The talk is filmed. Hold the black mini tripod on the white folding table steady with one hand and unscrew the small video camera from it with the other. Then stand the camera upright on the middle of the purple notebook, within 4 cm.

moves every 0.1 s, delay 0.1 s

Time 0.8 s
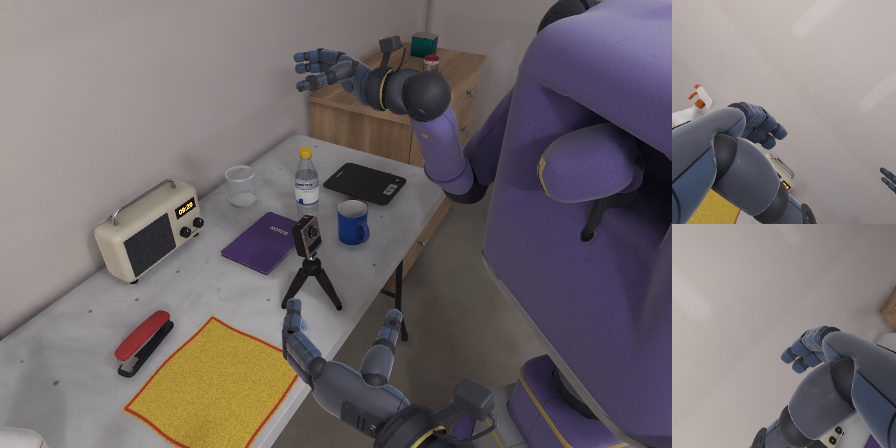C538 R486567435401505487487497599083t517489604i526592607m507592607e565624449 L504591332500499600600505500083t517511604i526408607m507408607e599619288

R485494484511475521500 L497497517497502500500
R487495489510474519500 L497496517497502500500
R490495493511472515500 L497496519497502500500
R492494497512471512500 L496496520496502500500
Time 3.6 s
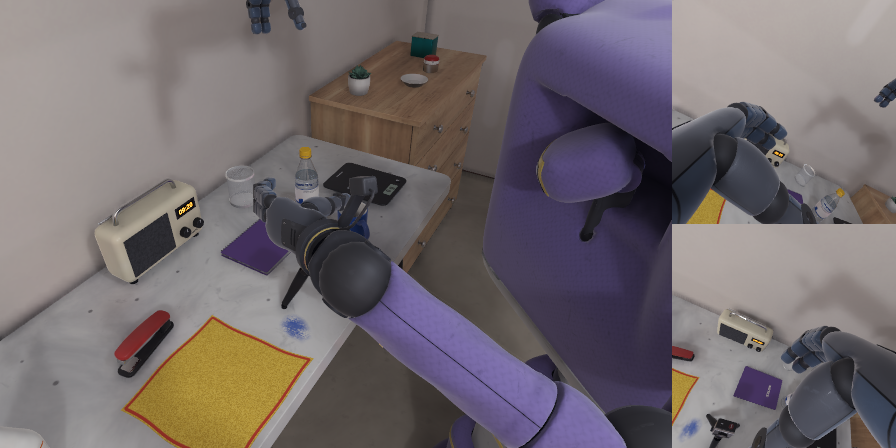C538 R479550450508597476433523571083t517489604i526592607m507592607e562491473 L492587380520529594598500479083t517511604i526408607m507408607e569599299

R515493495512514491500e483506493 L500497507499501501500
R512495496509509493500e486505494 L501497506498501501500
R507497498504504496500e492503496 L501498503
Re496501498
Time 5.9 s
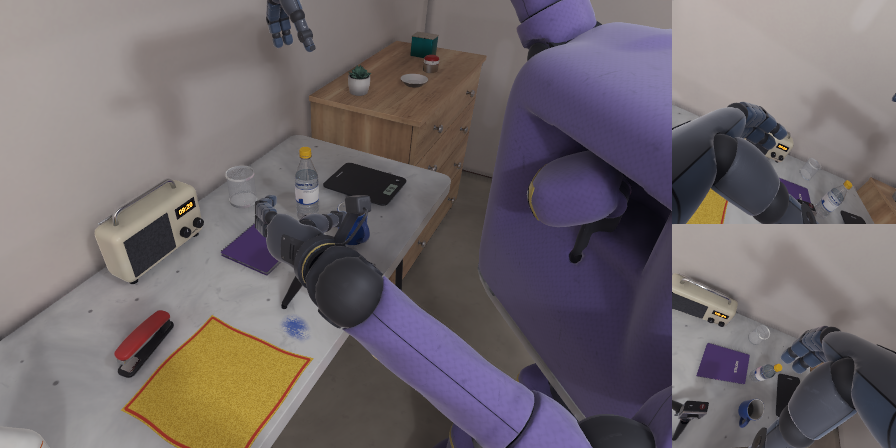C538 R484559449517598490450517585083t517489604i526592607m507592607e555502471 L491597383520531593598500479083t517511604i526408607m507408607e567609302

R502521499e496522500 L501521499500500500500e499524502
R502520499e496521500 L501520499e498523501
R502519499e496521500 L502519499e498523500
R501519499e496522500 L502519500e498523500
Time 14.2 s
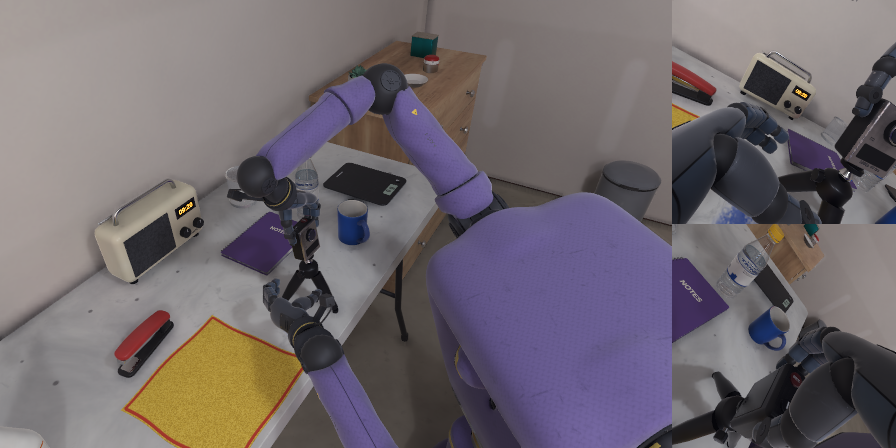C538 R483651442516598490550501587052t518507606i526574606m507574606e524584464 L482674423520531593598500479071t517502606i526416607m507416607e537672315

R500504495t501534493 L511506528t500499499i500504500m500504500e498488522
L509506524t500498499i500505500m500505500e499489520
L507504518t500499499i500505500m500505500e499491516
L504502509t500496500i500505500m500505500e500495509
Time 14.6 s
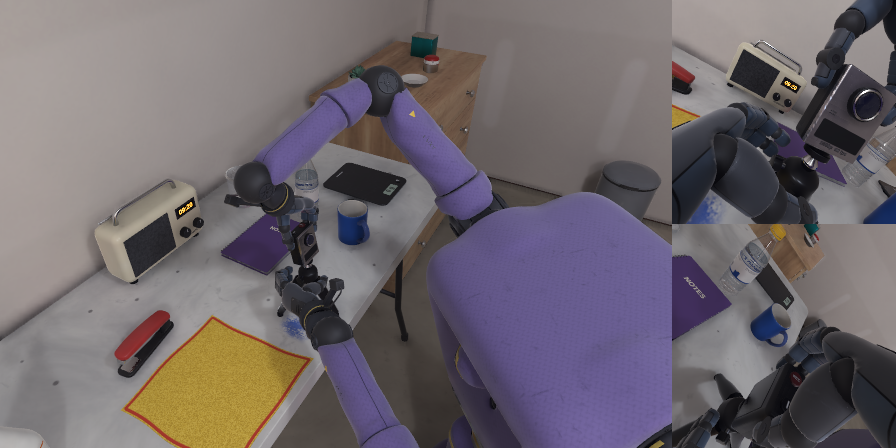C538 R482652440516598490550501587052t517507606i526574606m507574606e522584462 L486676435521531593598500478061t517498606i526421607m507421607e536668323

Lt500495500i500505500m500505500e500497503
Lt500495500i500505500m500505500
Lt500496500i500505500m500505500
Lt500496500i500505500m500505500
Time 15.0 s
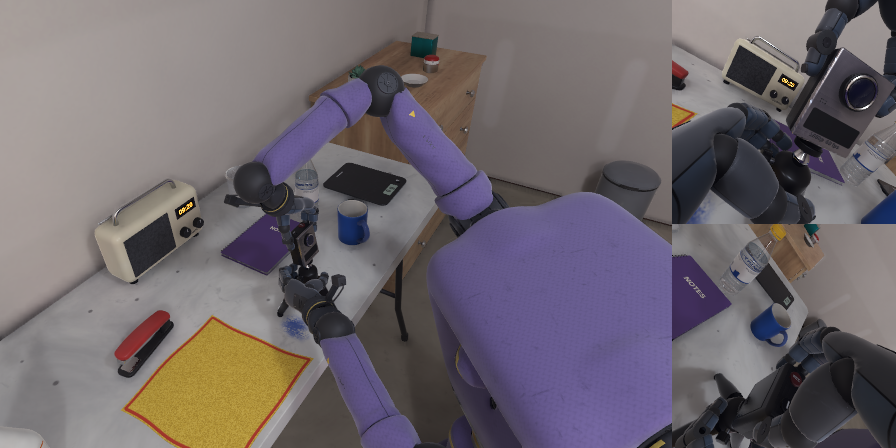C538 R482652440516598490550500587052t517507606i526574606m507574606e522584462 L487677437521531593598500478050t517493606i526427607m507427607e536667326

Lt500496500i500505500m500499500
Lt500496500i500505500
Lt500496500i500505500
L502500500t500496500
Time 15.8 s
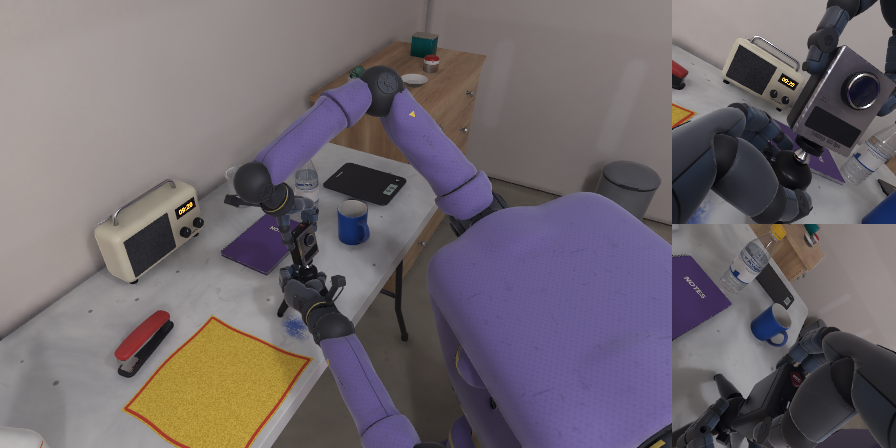C538 R482652440516598490550501587052t517507606i526574606m507574606e522584462 L487677437521531593598500478043t518488606i526430607m507430607e536667326

Lt502468491i500523493m500513497
R502501499500498500500 Lt501469490i500523493m500513497
R502500499499490501500 Lt500469489i500524492m500514497
R502500499497479502500
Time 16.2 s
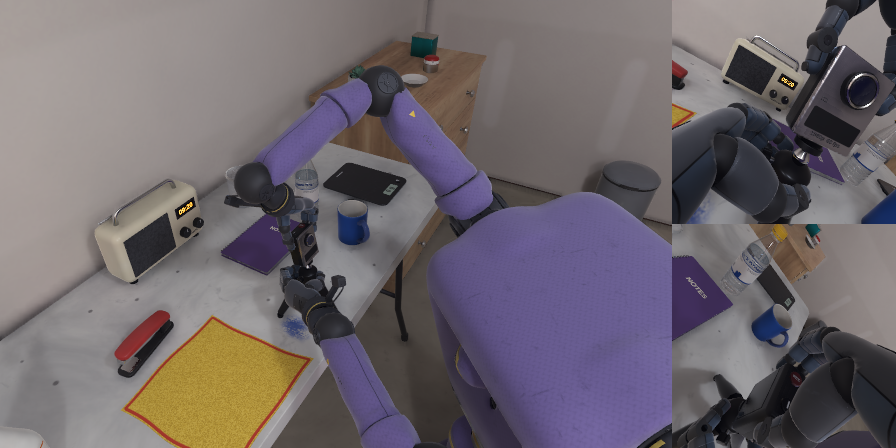C538 R482652440516598490548501588052t517507606i526574606m507574606e522584462 L487677437521531593598500478036t519483605i526432606m507432606e536667326

R502501500494465504500
R502501500492454504500
R502501500491448505500e519512536
R501501500491447505500
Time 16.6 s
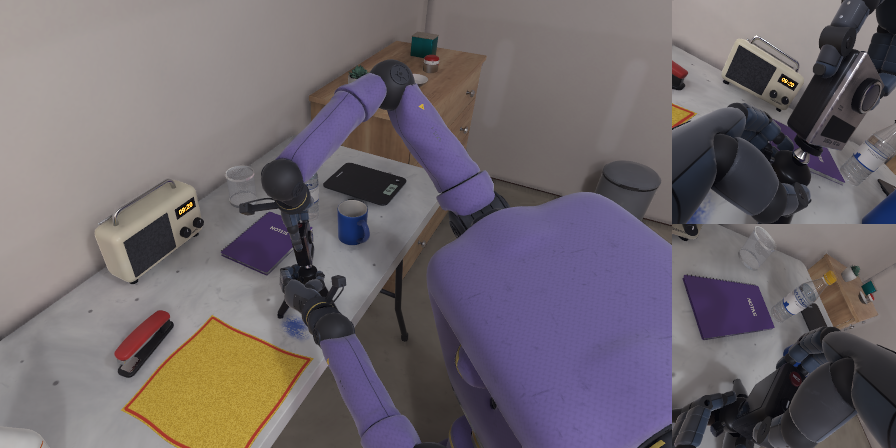C538 R482652440516598490494511599052t517507606i526574606m507574606e528584469 L487678437521531593598501478035t519483605i526432606m507432606e536667326

R501501500492447505500
R501501500492447505500
R501501500492447506500
R501501500492448506500
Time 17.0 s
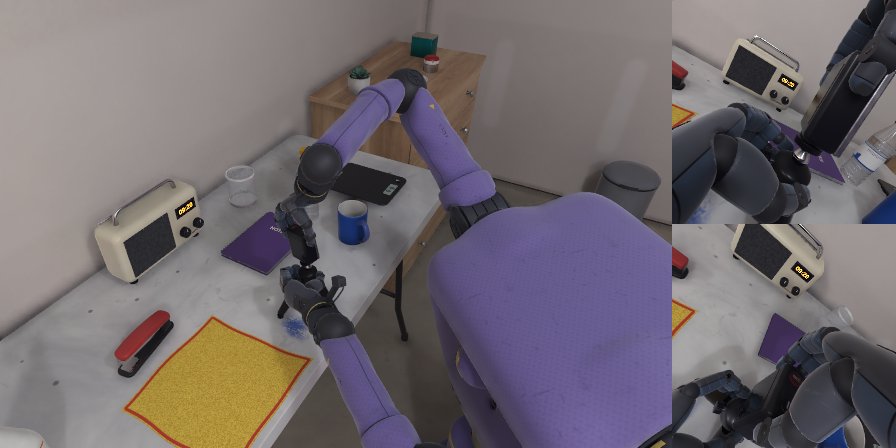C538 R482652440517598489426520564052t517507606i526574606m507574606e538595488 L487678437520531593598501478035t519483605i526432606m507432606e536667326

R501502499492449505500
R500502499492451505500 Lt499469489
R500502499492452505500
R500502499493453505500
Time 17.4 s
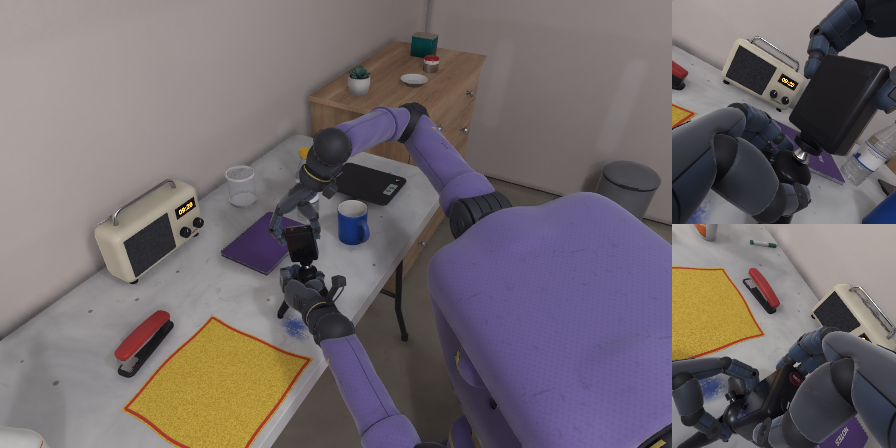C538 R482652440517598489401516495052t517506606i526573606m507573606e544620503 L487677437520531593598501478035t519483605i526432606m507432606e536667326

R500502499493454505500
R500502499493456505500
R500503499493458505500
R500503499493460504500 Lt498470489
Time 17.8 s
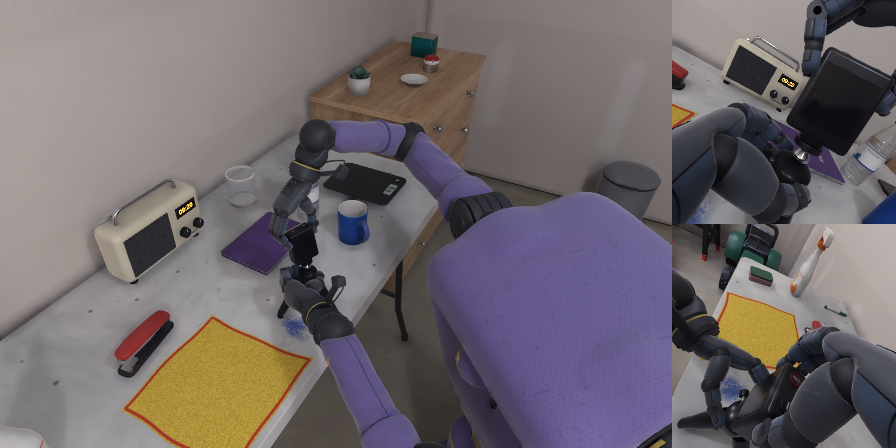C538 R482652440517598490426506434052t517506606i526573607m507573607e544633505 L487677437520531593598501478035t519483605i526432606m507432606e536667326

R500503499493460504500e492473494
R500503499493460504500
R500503499493459504500
R500503499493460504500
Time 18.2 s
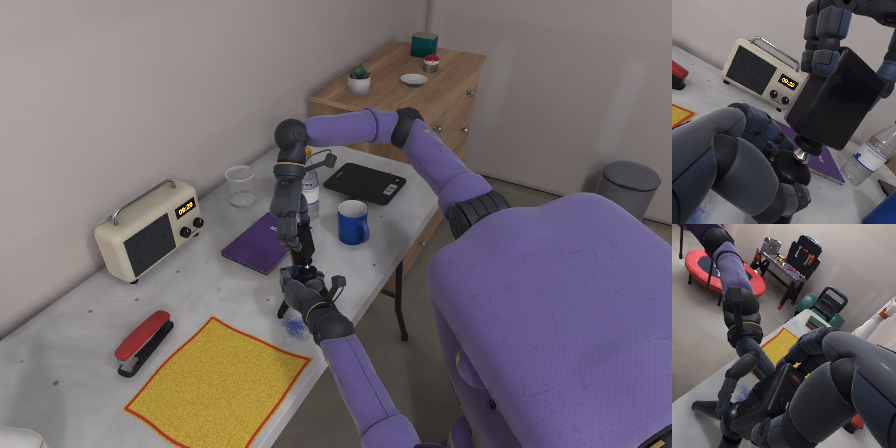C538 R482652440517598490475495403052t518506606i526573606m507573606e542623503 L486677437520531593598501478035t519483605i526432606m507432606e536667326

R500503498494472503500
R500503499497488501500
hold
R501503499
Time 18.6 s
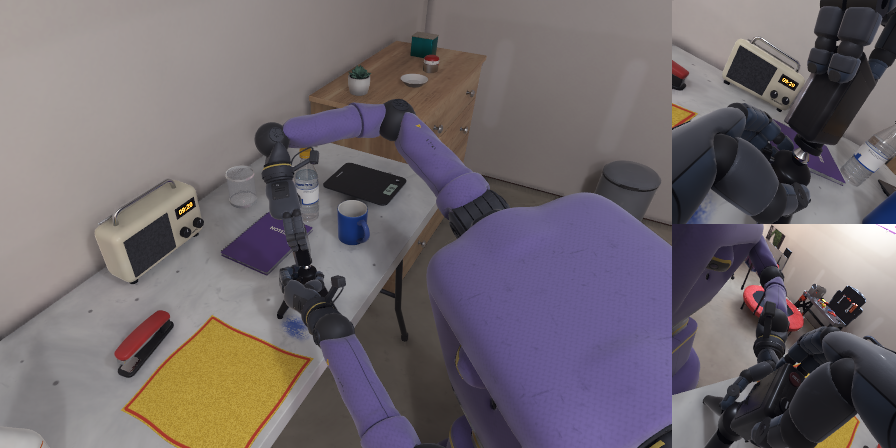C538 R481652440516598489508488401052t518506606i526573606m507573606e535615498 L486677437520531593598500478035t519483605i526432606m507432606e536667326

R501504499t500530495i500480496m500489499 Lt497470489
Rt500513500i500491499m500495500
R500502500t500499500i500501500m500501500
R501501500t500497500i500503500m500503500
R502500500t499496500i500505500m500505500
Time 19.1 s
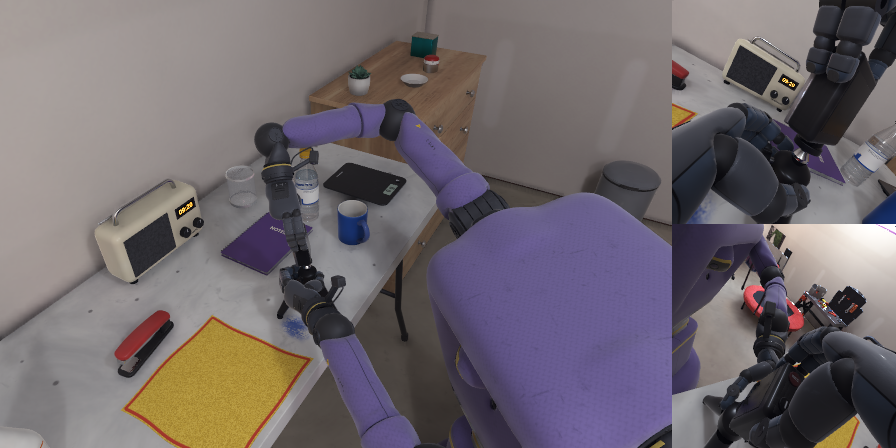C538 R481652440516598490508488401055t519504606i526574607m507574607e535615498 L486677437520531593598500478035t519483605i526432606m507432606e536667326

R502493501t499488499i500514500m500514500
R501486501501501500500t499485498i500517500m500515500
R500487500502510499500t499489498i500513500m500512500
R501494499504523498500i500506500
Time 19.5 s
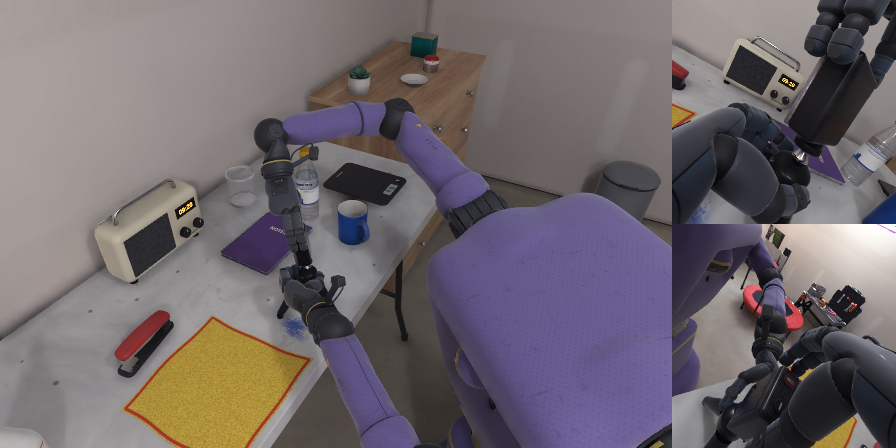C538 R481649440517598490506489401082t518491605i526589607m507589607e535615498 L486677437520531593598500478035t518483605i526433606m507432606e536667326

R502498500506533497500t499499500
R502498499506538497500
R501498499506540497500
R501498499506540496500
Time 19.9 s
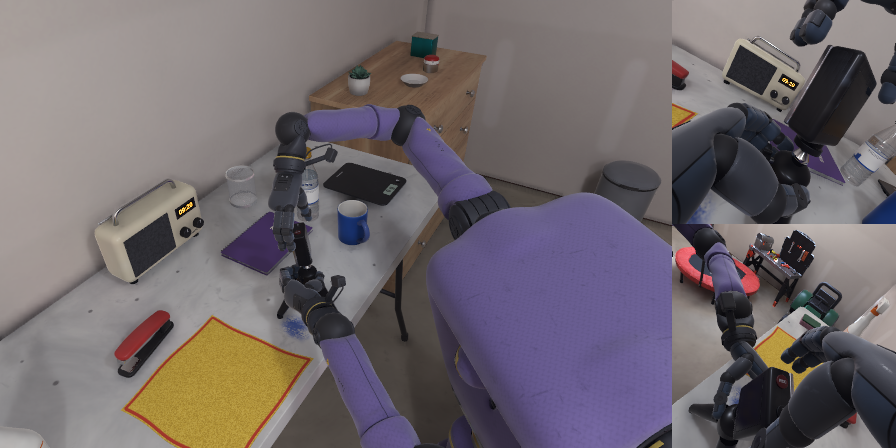C538 R481648440516598490457498410083t517488604i526592607m507592607e542621503 L486677437520531593598500478035t518483605i526432606m507432606e536667326

R501498499507540496500
R502499499507541496500e502506502 Lt496469489
R502499499507543496500
R501499500507544496500
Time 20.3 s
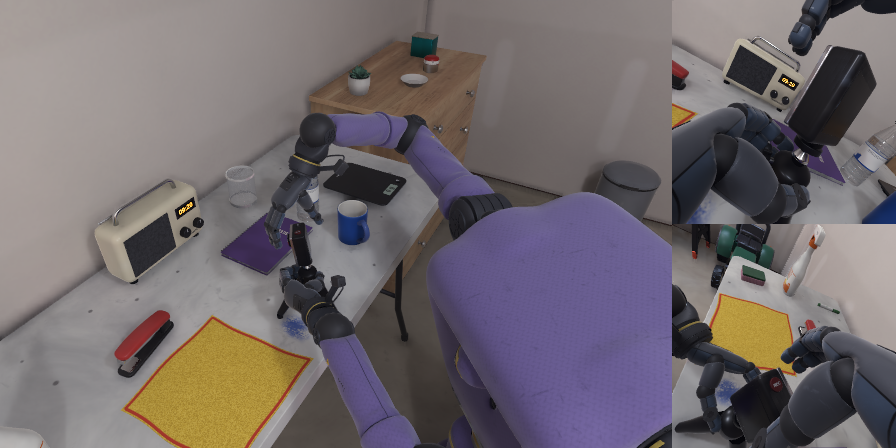C538 R481648440516598490414509450083t517489604i526592607m507592607e545628505 L486677437520531593598500478035t518483605i526433606m507432606e536667326

R501498499507545496500
R502498499507546496500
R501498500508549496500
R500498500508551495500
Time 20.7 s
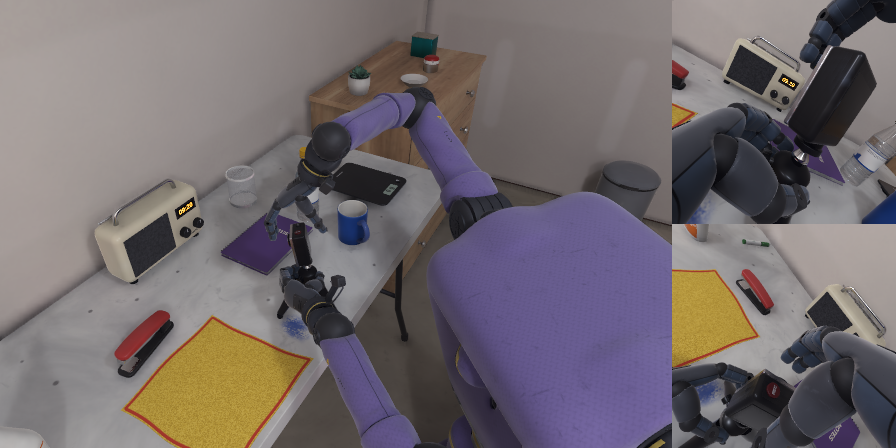C538 R481648440516598490403518517083t517489604i526592607m507592607e546609501 L486677437521531593598500478035t518483605i526432606m507432606e536667326

R500498499508552495500
R500498500508554496500e474460452
R500498500509555496500t500507502i500495500m500495500e466481459
R501499500509555495500e464494464
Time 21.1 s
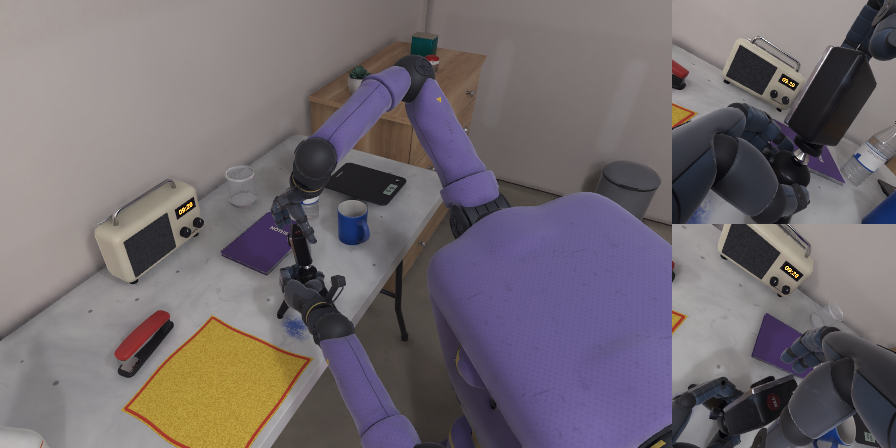C538 R481648440516598490446517582083t517489604i526592607m507592607e540586482 L486677437521531593598500478035t518483605i526432606m507432606e536667326

R501499499507542496500
R501498499503520499500t500503501i500496500m500496500
Ri500498500m500499500
R502498500500500500500t500512502i500491501m500496501
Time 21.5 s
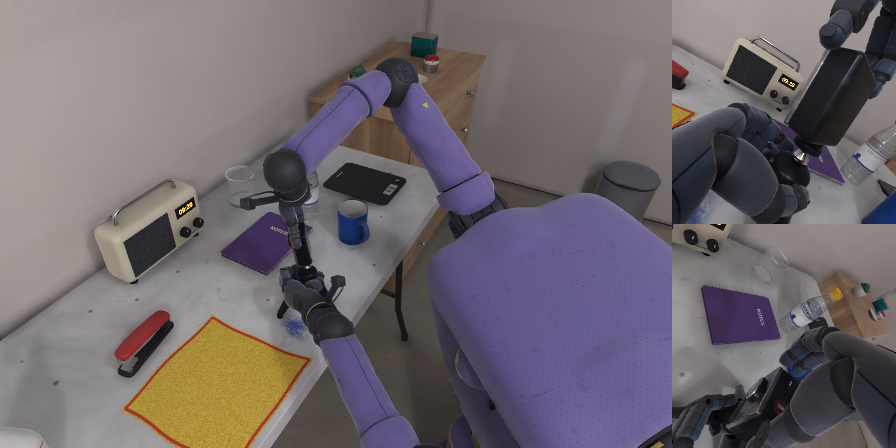C538 R481649440516598490492511599075t517496606i526586607m507586607e530583471 L486677437521531593598500478035t518483605i526432606m507432606e536667326

Rt500502500i500498500m500499500
Rt500512501i500490500m500495500
Rt500497499i500498499m500500499
R501502499t500497498i500498499m500498499
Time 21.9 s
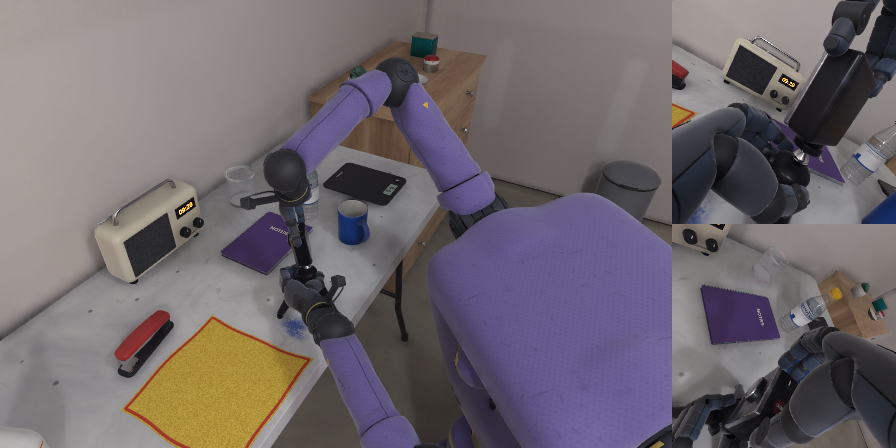C538 R481648440516598490492511599061t517504607i526581607m507581607e530583470 L486677437521531593598500478035t518483605i526432606m507432606e536667326

R502508499501502500500t500496498i500496499m500496499
R503511499501503500500t500499499i500495500m500495500
R502507499t500503500i500495500m500495500
R502502499t500505500i500495500m500495500
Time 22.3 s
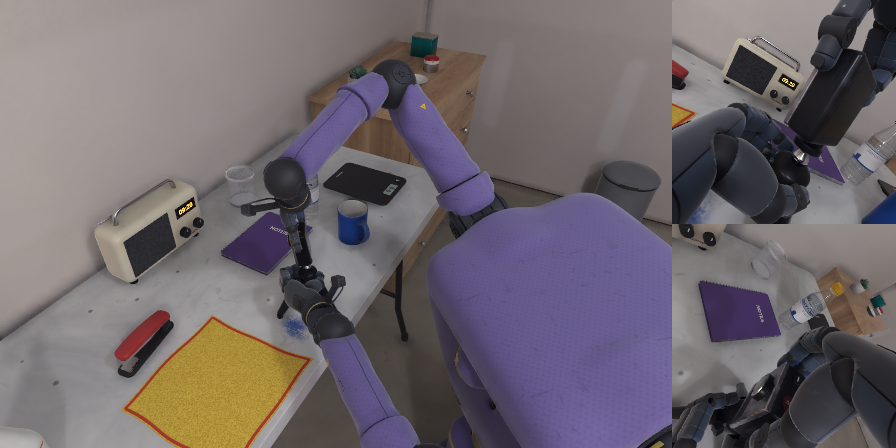C538 R481652440516598491495510599061t517501606i526577606m507577606e529584470 L486677437521531593598500478035t518483605i526432606m507432606e536667326

R501500499i500499500m500499500
Rt500504500m500501500
Rt500504500i500496500m500498500
Rt501517499i500486498m500492499
Rt502529496i500477496m500487499
R502499499498492500500t503533494i500475495m500486499
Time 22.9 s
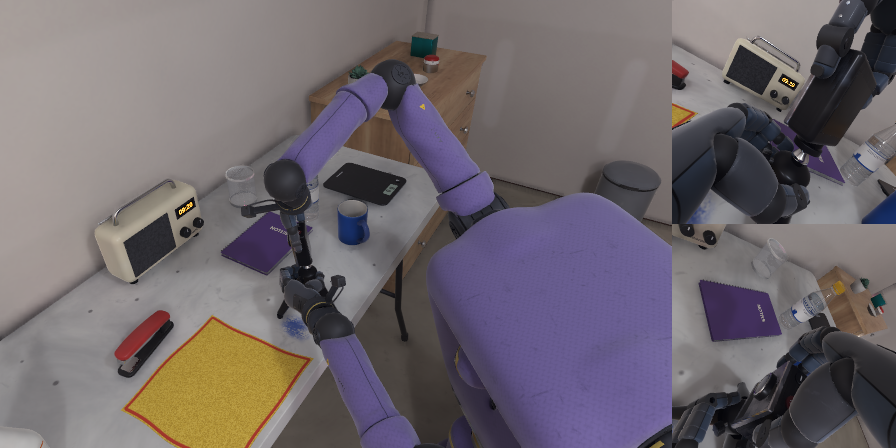C538 R481653440516598490495511599054t517506606i526575606m507575606e528584470 L486677437521531593598500478035t518483605i526432606m507432606e536667326

R502499498496478502500t503534493i500474494m500485498
R502499498494464504500
R502499498492453504500e518523540
R503499498491447505500
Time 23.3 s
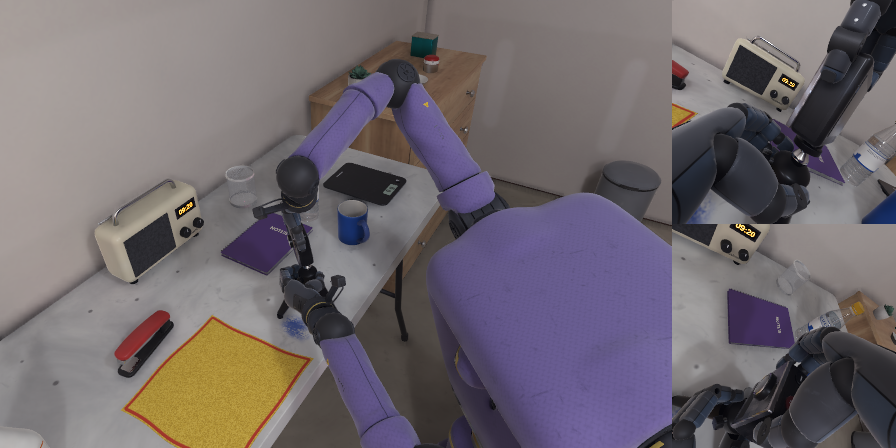C538 R481653439516598490466515593052t517507606i526574606m507574606e532586476 L486677437521531593598500478035t518483605i526432606m507432606e536667326

R503499498491446505500
R503499498491447505500 Lt495469489m501512498
R503500499492450505500
R503500499492452505500
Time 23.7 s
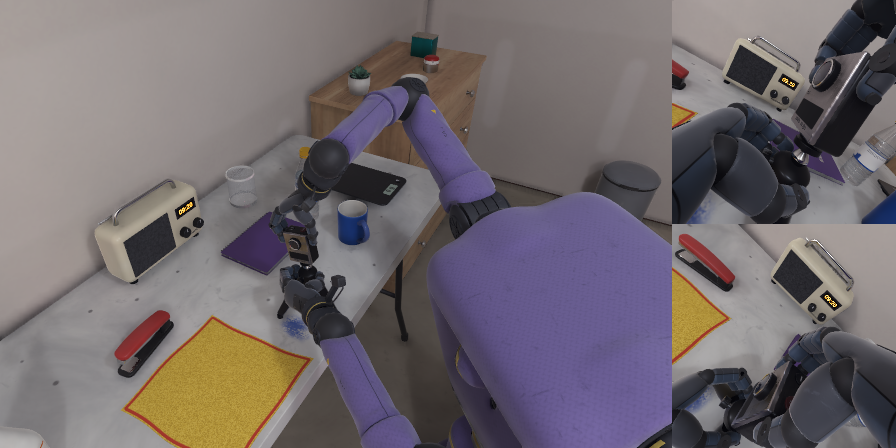C538 R482652439516598490409519538052t517507606i526574606m507574606e541605497 L487677437521531593598500478035t518483605i526432606m507432606e536667326

R502500499493454504500
R502500499493455504500
R502500500493455504500
R502501501493457503500
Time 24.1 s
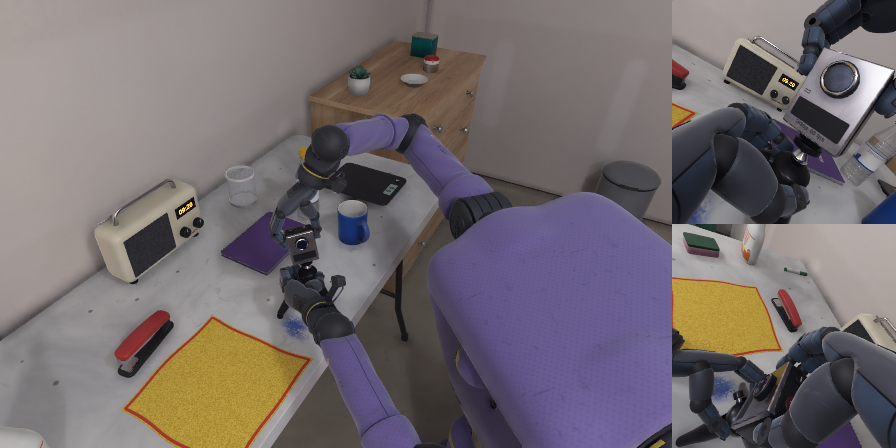C538 R482652439516598490406512469052t517506606i526573606m507573606e544630505 L486677437520531593598500479035t517483605i526432606m507432606e536667326

R502501500493458503500
R502501500494459503500
R502501501494459503500e493472495
R502501501494460503500
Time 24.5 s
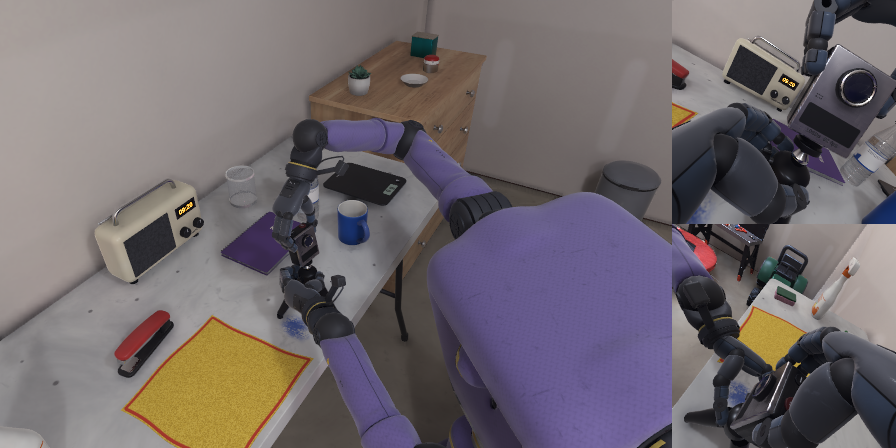C538 R483652439516598490443501418052t517506606i526573606m507573606e544630505 L486677437520531593598500479035t517483605i526432606m507432606e536667326

R501501501493459503500
R501501501494460503500
R500500501496473502500
R500498500
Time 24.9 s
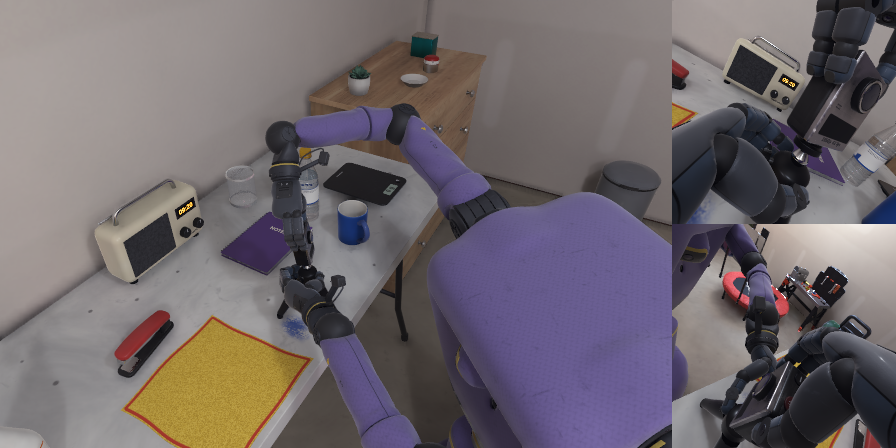C538 R483652440516598490499490401052t518506606i526573606m507573606e538618500 L486677437520531593598500479035t517483605i526432606m507432606e536667326

R500497500500498500500t501536492i500476494
hold
hold
R501499499t500530495i500479496m500489499
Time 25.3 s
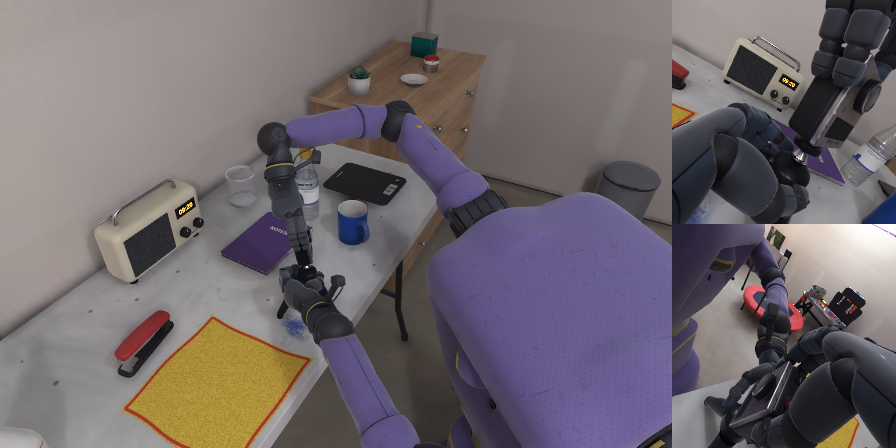C538 R483652440516598489509488401052t518506606i526573606m507573606e536617499 L486677437520531593598500479035t518483605i526432606m507432606e536667326

R501500499t500513500i500491499m500495500
R500499499t500499500i500501500m500501500
R499497500t500497500i500503500m500503500
R498491501t500496500i500505500m500505500
R498486501501502499500t499487499i500514500m500514500
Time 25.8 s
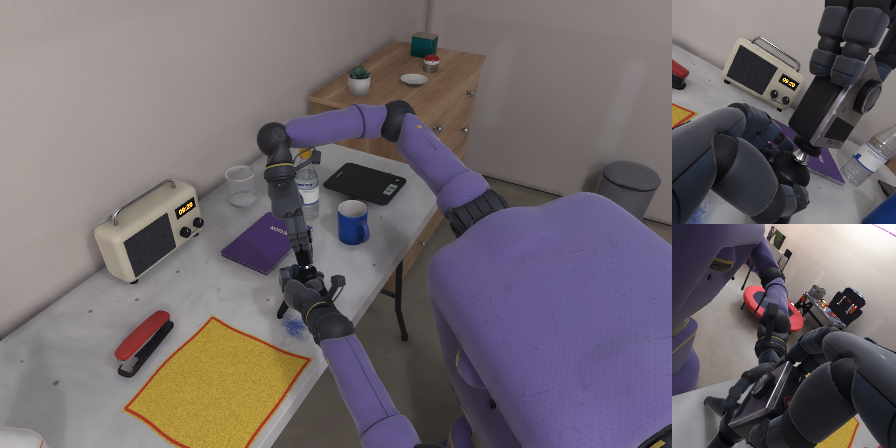C538 R482652440516598489508488401056t519504606i526575607m507575607e536616499 L486677437520531593598500479035t517483605i526432606m507432606e536667326

R500488500503513498500t499484498i500519499m500516500
R501494499505525497500t499489498i500513500m500512500
R502498499506534497500i500505500
R502499499507539497500
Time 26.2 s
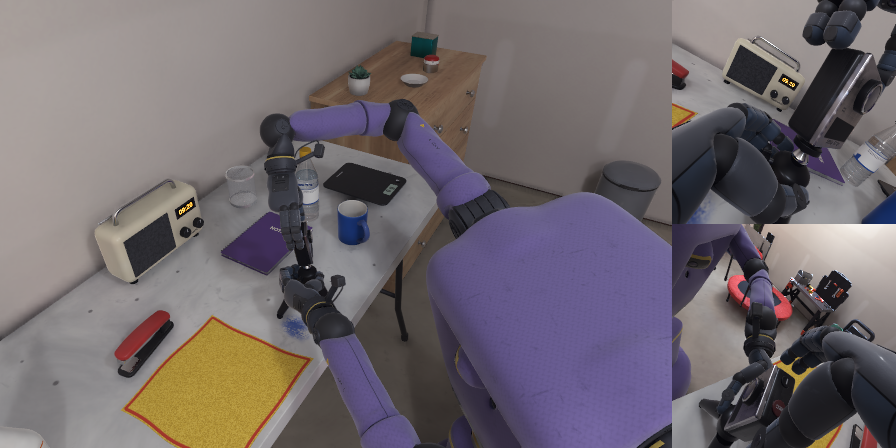C538 R481648440517598490489492401083t518489604i526592607m507592607e538617500 L486677437521531593598500478035t517483605i526432606m507432606e536667326

R502498498507540496500t499500500
R501498498506540496500
R501498499506541496500
R502498499507542496500
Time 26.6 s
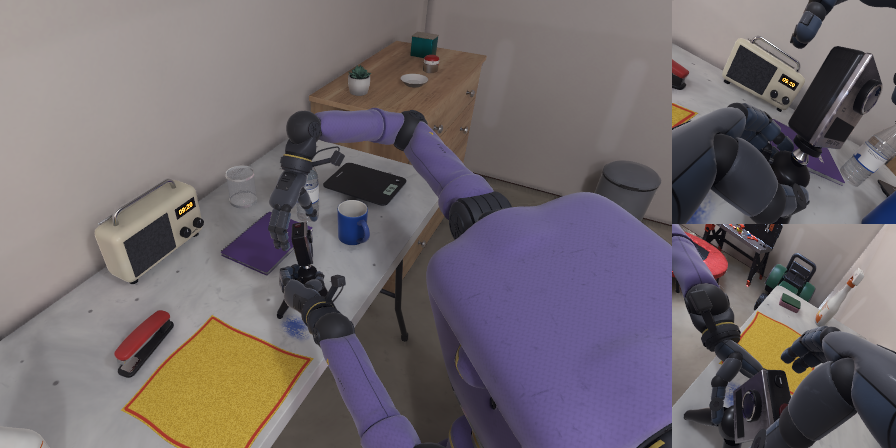C538 R481648440517598490437503423083t517488604i526592607m507592607e544626505 L486677437521531593598500478035t517483605i526432606m507432606e536667326

R502499499507543496500
R501498500507544496500
R501498500507546496500e501449487
R501498499508547496500
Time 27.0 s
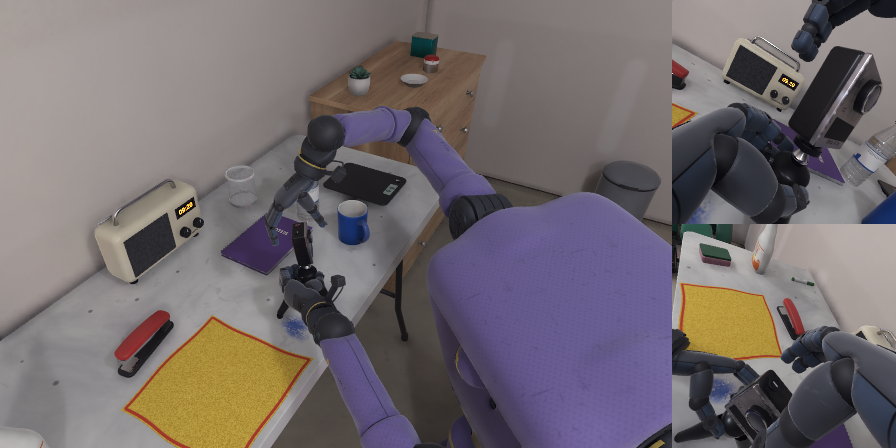C538 R481648440517598490404514477083t517488604i526592607m507592607e546620504 L486677437521531593598500478035t517483605i526432606m507432606e536667326

R501499499508548495500
R501499500508551495500
R500498500508553496500
R500498499509554496500t500503501i500497500m500497500e472463451
